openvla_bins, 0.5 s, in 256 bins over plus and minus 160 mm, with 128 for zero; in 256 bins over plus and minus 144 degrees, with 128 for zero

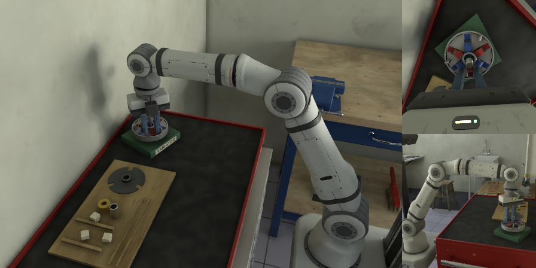R -148 -15 1052, 0 78 62, 93 -22 28, 23. Base. Camera 708, 0 -78 -62

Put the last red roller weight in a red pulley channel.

121 132 72 135 117 124 35 128 128 128
